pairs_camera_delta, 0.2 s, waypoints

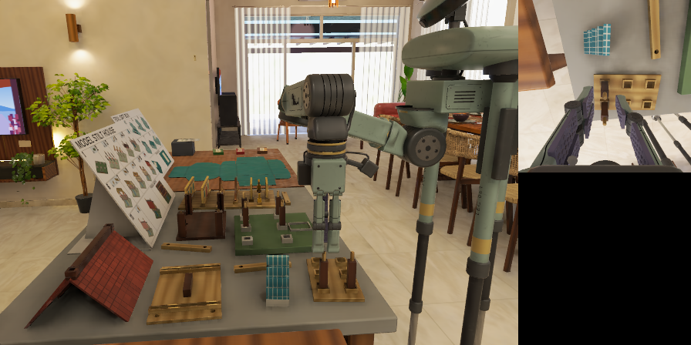R 114 114 657, 2 97 24, 4 -24 97, 31. Base. Camera 384, -2 -97 -24

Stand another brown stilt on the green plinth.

position x=+1 y=+18 z=+4 | base forward=+0 left=+0 turn_left=+0.0
